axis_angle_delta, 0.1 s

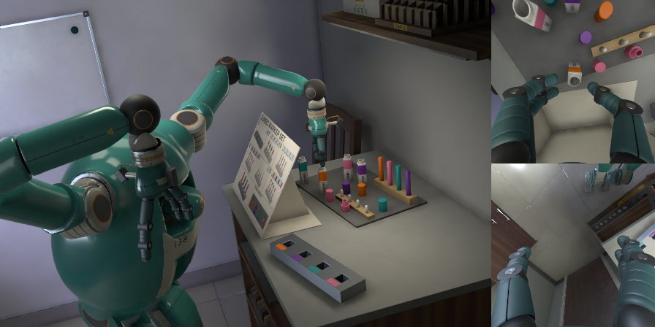R 307 -314 346, 0 0 -100, 0 100 0, 126, tips 0 -75 146, 12 74 147, -12 74 147. L 360 546 132, 0 -1 -100, 38 -92 1, 44, tips 0 31 146, 12 -30 147, -12 -30 147. Base. Camera 861 -1082 832, -40 84 -37, 92 37 -14

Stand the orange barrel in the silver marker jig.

left position: 0.0 -0.1 -0.2; rotation: -0.02 -0.04 -1.00 0.3; gripper: 4.3; thumb: 0.0 -0.2 0.0; index: 0.0 0.1 0.0; middle: 0.0 0.1 -0.1
base: 0.0 0.0 0.0
